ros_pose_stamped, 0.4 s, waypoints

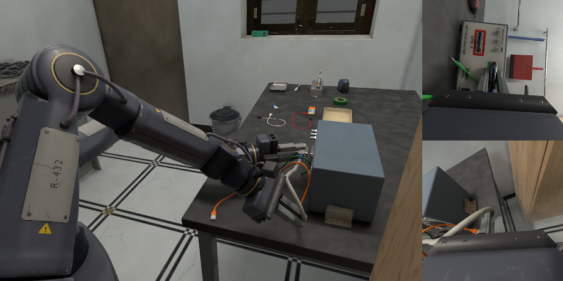R 557 -69 870, 59 -51 -63, -78 -54 -30, 8. L 717 104 904, 94 -35 0, 0 0 100, 17. Camera 196 -403 1320, 39 79 -47, 88 -46 -5
right_pose: {position: {x: 0.5575, y: -0.0692, z: 0.8697}, orientation: {x: 0.769, y: -0.472, z: 0.426, w: 0.068}}
right_gripper: {position: 0.0077}
left_pose: {position: {x: 0.7168, y: 0.1044, z: 0.9038}, orientation: {x: 0.581, y: 0.405, z: 0.403, w: 0.580}}
left_gripper: {position: 0.0169}

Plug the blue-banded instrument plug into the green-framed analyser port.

right_pose: {position: {x: 0.5577, y: -0.0689, z: 0.8696}, orientation: {x: 0.770, y: -0.472, z: 0.424, w: 0.069}}
right_gripper: {position: 0.0000}
left_pose: {position: {x: 0.7208, y: 0.0985, z: 0.9043}, orientation: {x: 0.576, y: 0.407, z: 0.407, w: 0.581}}
left_gripper: {position: 0.0000}
